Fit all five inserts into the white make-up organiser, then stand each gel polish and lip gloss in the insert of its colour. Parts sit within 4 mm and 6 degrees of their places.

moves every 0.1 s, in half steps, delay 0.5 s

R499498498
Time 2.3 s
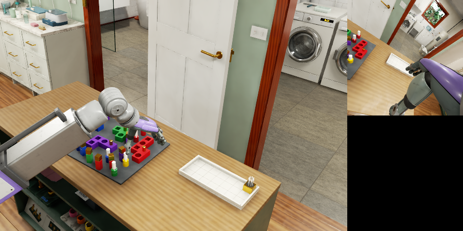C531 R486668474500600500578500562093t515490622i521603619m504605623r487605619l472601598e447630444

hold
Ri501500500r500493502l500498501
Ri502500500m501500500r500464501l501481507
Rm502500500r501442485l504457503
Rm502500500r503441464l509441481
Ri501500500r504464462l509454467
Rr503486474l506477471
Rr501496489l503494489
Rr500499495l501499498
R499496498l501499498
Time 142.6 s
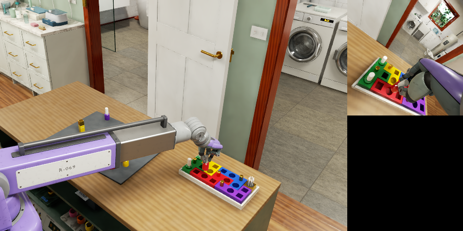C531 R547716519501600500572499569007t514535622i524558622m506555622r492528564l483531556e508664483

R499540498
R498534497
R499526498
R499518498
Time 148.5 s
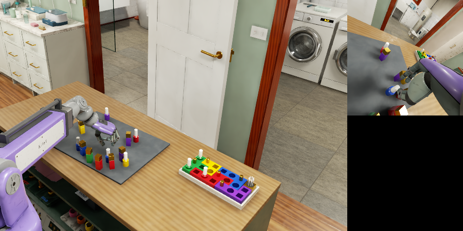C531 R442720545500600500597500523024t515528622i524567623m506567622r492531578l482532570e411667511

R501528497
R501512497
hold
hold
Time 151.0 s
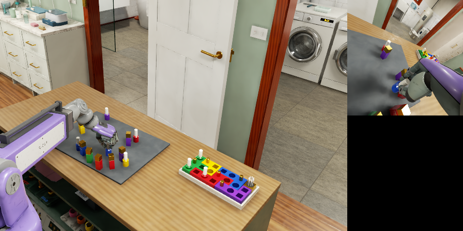C531 R443719545500600501597500524009t516537621i523560622m506560622r492529570l484530561e412665510

R611496479501496497500r500500497
R613500478501496497500
R613500478502496499500
R611500479
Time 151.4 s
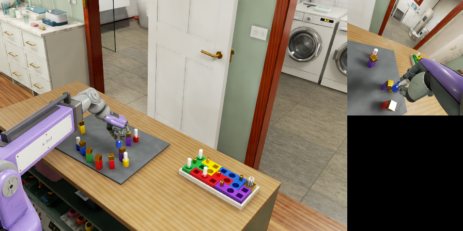C531 R460709542499600500597502526008t515537621i523559622m506560622r492528566l483531557e426657508

R611498479499496498500
R613500478499496498500
R613500478502496499500
R613500478502496499500
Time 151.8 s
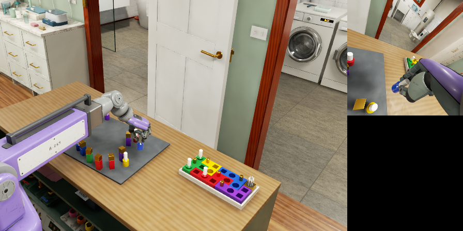C531 R484709538499600500596501529008t515537621i523559622m506560622r492528564l483531557e446657504

R611498479501496497500
R611498479501496497500
R611498479
R613498478500496500500
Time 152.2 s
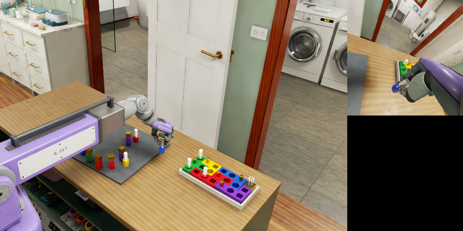C531 R507709534498600500595502532008t515537621i523559622m506560622r492528564l483531557e466657502

R610498477
R610498477502496499500
R608498478501496497500
R611500479501496497500
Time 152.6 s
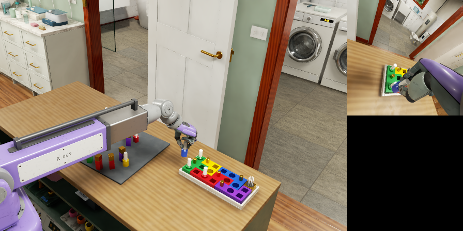C531 R531709530499600500594501535008t515537621i523559622m506560622r492528564l483531557e488658500

R605504481
R598508481502496499500
R574512485
R543514488
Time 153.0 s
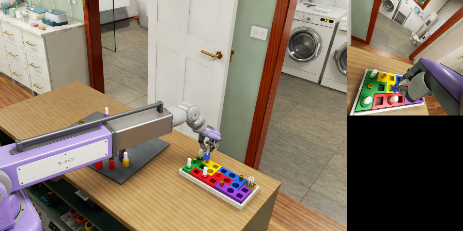C531 R554709526499600500593501538008t515537621i523559622m506560622r492528564l483531557e510658497

R518512495
Rt499507497i500497499m500496498
hold
hold
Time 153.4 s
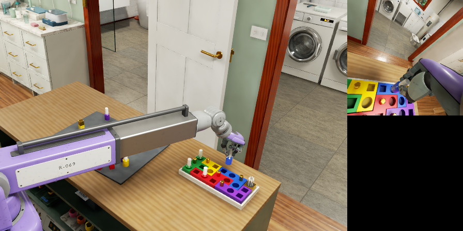C531 R574711522499600500592501540008t515537621i523559622m506560622r492528564l483531557e529660495

Rt500508498
hold
hold
R498496497
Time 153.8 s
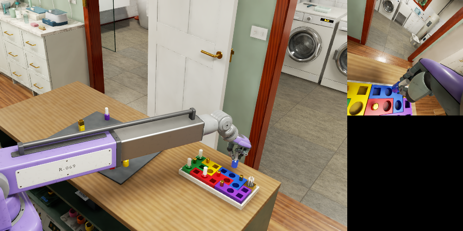C531 R577713522499600500592501540009t514536621i524559622m507560622r492528564l483531557e531662494

hold
hold
hold
R497508499502500503500
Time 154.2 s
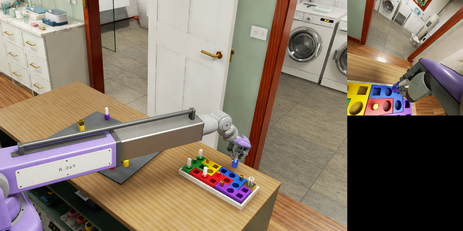C531 R577713522499600500592500540009t514536622i524559622m507560622r492528564l483531557e531662494

R496522501503498505500
R497538499503498505500
R499548498502500503500
R499546498
R499536498t502508497
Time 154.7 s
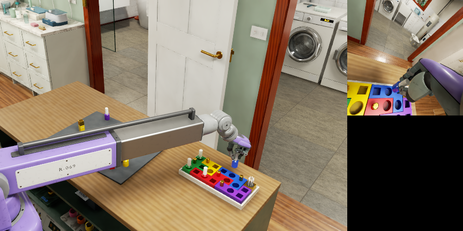C531 R576714522499600501592501540009t514536622i524559622m507560622r492528564l483531557e531662494

R498530497
R498526497
R499522498
R499518498
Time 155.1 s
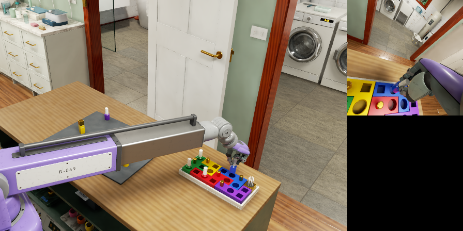C531 R576723522496600502591503540009t514536622i524559622m507560622r492528564l483531557e532670494

R499510498
hold
hold
hold
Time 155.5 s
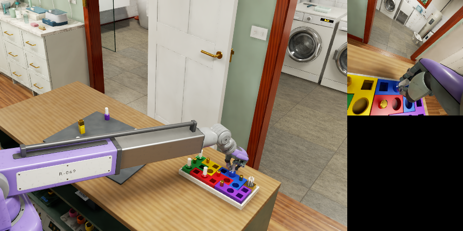C531 R576729522496600502591503540009t515536622i524559622m507560622r492528564l483531557e532675493

Rt500504499i499499500m500498500
Rt500501500i500501500m499500500r500500501
Rt500499500m500501500r500500501
Rr500500499
Rt500499499i500501500m501501499r500500499
Rt500499500m500501500
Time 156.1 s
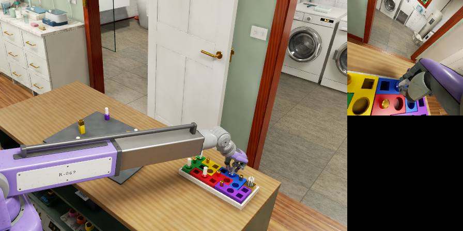C531 R576731522496600502591503540009t515536622i524559622m507561622r492528564l483531557e532676493

Rt500495500i500505501m500505500r500500501
Rt500492500i500509500m500509500r499501506l499501504
Ri500508500m500507500l500500508
Rt501495500i500505499m500503500r499502508l500500510
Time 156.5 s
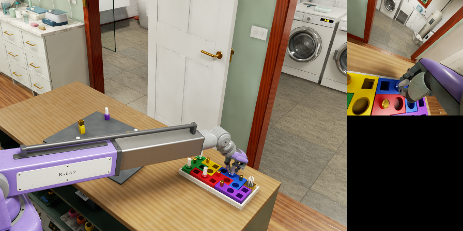C531 R576731522496600502591503540012t514534622i524560622m507562622r492528565l483531557e532676493

Ri500502499r500501503l500500506
Rr500501503l499501504
R499490498r500501503l500501502
R499476498l500501502
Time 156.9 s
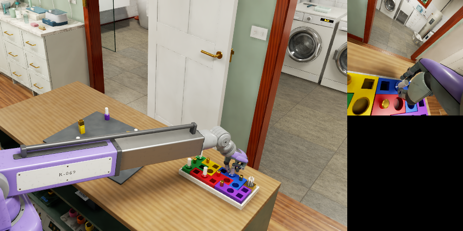C531 R576731522496600502591503540027t514527622i524568624m507570622r492529570l482531561e532676493

R497462499r500501502l500501502
R490452499500498500500l500500503
R469456501500490500500
R443472504500480500500
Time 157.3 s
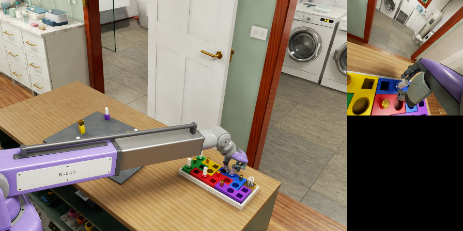C531 R576730522496600502591503540030t515525622i524570623m507570622r491531576l482532567e532676493

R415488506502472499500
R397494508502466499500
R388496509502462499500
R387498510500460500500
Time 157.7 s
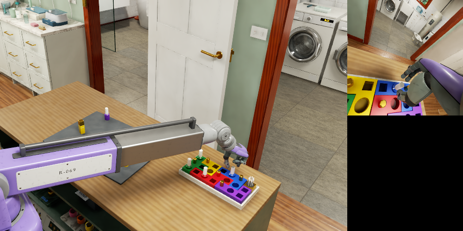C531 R573722522496600502590503543030t515525622i524570623m507570622r491532578l482532570e530669493

R386500509500462500500
R386500509502462499500
R384498510502462499500
R387498508500462500500
